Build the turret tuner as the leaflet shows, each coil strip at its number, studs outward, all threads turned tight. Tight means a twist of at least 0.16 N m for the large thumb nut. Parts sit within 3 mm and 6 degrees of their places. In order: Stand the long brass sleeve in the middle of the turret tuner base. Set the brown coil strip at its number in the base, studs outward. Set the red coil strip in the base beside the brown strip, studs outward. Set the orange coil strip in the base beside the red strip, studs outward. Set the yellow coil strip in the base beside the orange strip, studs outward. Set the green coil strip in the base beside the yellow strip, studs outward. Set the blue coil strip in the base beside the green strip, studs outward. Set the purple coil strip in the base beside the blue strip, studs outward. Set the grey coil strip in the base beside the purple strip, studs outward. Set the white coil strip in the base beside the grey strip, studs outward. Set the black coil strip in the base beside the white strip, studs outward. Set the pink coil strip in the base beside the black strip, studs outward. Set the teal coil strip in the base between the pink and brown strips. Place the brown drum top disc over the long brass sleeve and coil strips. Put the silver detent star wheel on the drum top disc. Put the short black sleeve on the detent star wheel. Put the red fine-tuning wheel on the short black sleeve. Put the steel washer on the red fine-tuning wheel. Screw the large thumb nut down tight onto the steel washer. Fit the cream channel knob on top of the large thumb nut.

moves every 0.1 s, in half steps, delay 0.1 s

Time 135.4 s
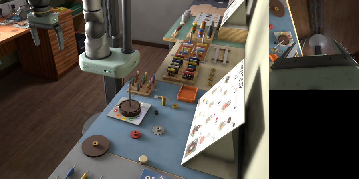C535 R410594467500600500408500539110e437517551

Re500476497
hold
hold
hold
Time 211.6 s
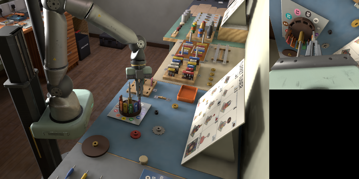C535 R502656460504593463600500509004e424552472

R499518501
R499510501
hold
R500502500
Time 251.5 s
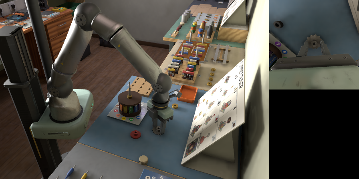C535 R521675427500600500558500418037e455563458

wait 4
R500500500500500500494
hold
hold
R500484500
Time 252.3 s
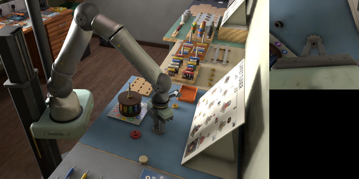C535 R521675427500600500558500418021e454563458

R499462501500498500500
R493432507500496500500
R483408517500492500500
R470396532500490500500
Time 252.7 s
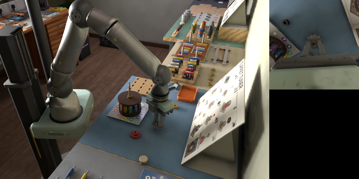C535 R519661429500600500561500420021e446559461

R457400545500488500500
R444410557501486501500
R436420569501486501500
R431426573501486501500
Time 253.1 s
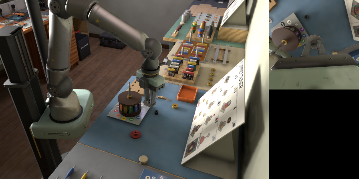C535 R507641441500600500568499427021e425553467

R430432574501488501500
R431446573501490501500
R436466569500490500500
R457496545
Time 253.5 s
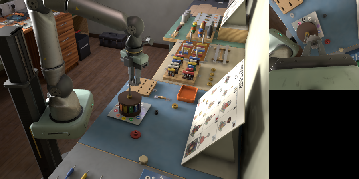C535 R494629455501600500573500432021e409551470

R480518520
R496520507
hold
R500500500500498500500
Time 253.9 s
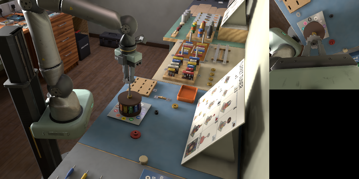C535 R490631459500600500574500433021e402552471

hold
hold
R500506500
R500516500
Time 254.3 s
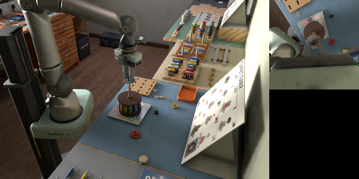C535 R490632459500600500575500434021e402552471

R500528500
R500540500
R500552500
R499558501
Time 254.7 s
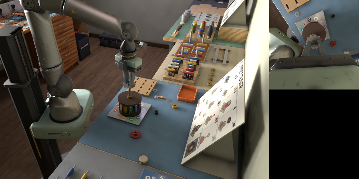C535 R490639459500600500575500434021e404551471

R500552500
R499544501
R499532501
R500520500
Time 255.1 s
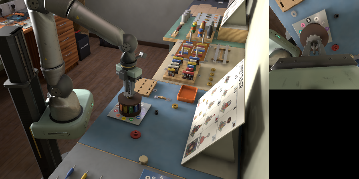C535 R490651459501600500575499434021e409551470

hold
hold
hold
R500500500500500500511
hold
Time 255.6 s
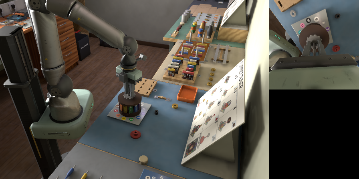C535 R490652459500600500575500434021e410551470

hold
hold
R500492500
R500476500
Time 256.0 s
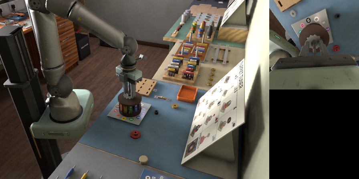C535 R490652459500600500575500434032e410551470

R500448500500506500500
R500418500501514501500
R508398500500522500500
R518388499500532500500
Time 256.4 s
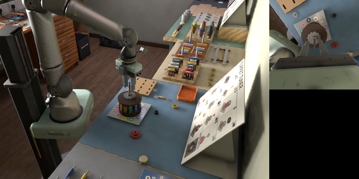C535 R490640459500600500572500430032e405551471

R537428495500540503500
R558506491500544503500
R571568490500546500503
R565594492500548500500
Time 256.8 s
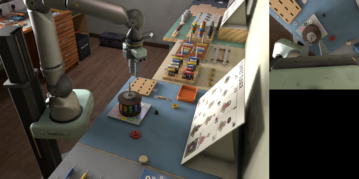C535 R498627458499600500549500413032e410551471

R561604494500546500500
R559608492499544499500
R555604494500538497500
R551600495501530499500
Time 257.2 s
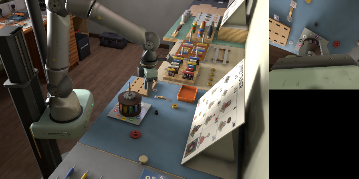C535 R513652456499600500512500401035e435555468

R540584495500522500500
R524558496499512499500
R509532497
R501512499
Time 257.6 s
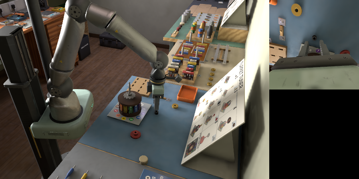C535 R521668455500600500498500400035e447559467

R500502500500502500500
hold
hold
R500512500
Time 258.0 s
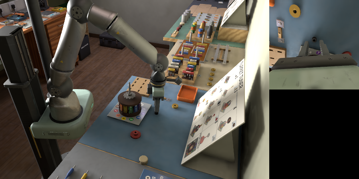C535 R521669455500600500497500400035e447559467

R501526499
R501532499
R500530500
R500518500
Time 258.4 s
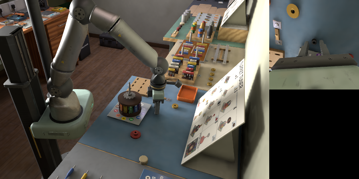C535 R521673455500600500497500400035e450560466

R500506500
hold
R500500500500498500477
hold
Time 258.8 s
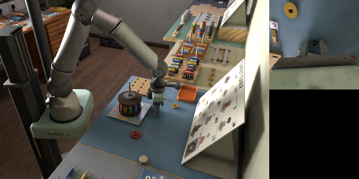C535 R521676455500600500498500400035e451561466

hold
hold
hold
R500500500500502500495
hold
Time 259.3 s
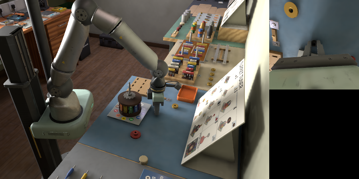C535 R521676455500600500498500400016e451561466

hold
R500484500
R500462500
R493432501
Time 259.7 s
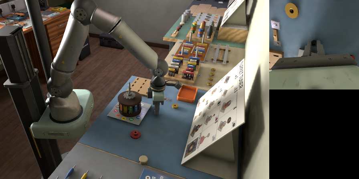C535 R521672455500600500497500400016e449560466

R486406503
R470392504
R452392505
R432402508
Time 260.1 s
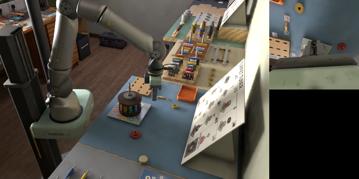C535 R516652456500600500497500400016e438556468

R416416512
R409432513
R411448512
R432470508
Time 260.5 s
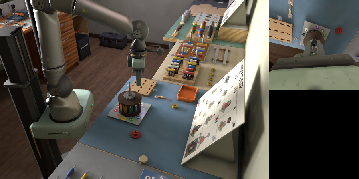C535 R498634458500600500497500400016e414551470

R458490505
R482500504
hold
hold
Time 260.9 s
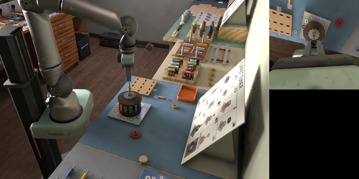C535 R490632459500600500497500400016e403552471

R501502499
hold
hold
R500504500
R501512501
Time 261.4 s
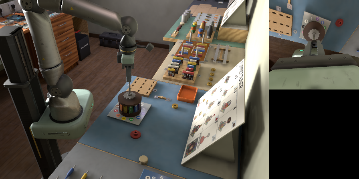C535 R490632459500600500497500400016e403552471

R501524501
R500534500
R500542500501498499500
R500548500
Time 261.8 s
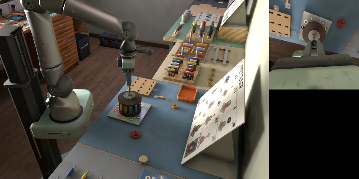C535 R490638459500600500498500400016e404551471

R500546500
R500538500
R500526500
R500514500
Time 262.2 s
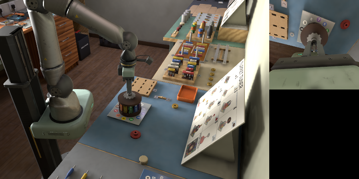C535 R490648459500600500498500400016e408551471

R500506500
hold
hold
R500500500500500500512
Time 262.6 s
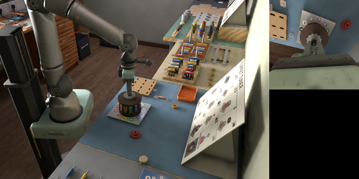C535 R490649459500600500498500400016e409551471

hold
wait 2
R500498500
R500486500
R500470500
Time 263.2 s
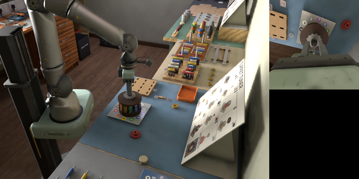C535 R490648459500600500498500400028e408551471

R500442497
R503422492
R505420470
R509440446499500501504
